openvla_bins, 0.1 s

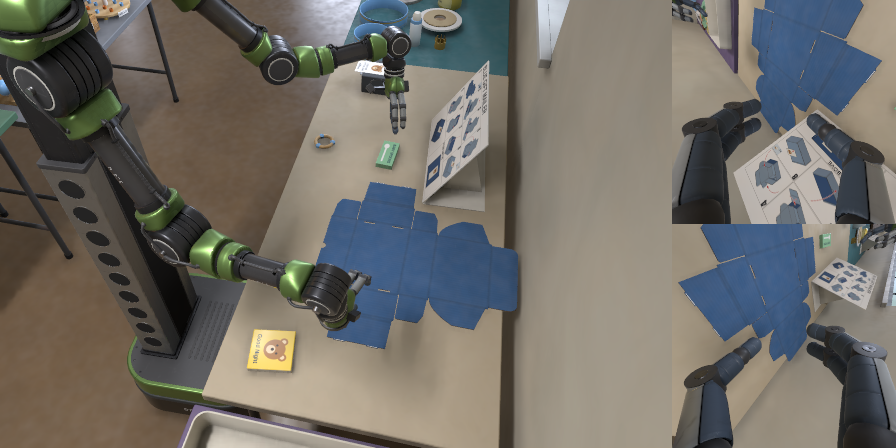R 47 157 1204, 38 -12 92, 28 -93 -24, 50, tips 0 -34 145, 12 33 146, -12 33 146. L 179 -287 1587, 6 100 -5, -3 5 100, 50, tips 0 34 145, 12 -33 147, -12 -33 147. Base. Camera 1243, -1 -66 -75

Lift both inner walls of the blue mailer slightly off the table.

128 133 134 128 128 128 102 128 128 128 128 128 128 128 128 128 128 133 134 128 128 128 101 128 128 128 128 128 128 128 128 128 128 128 128
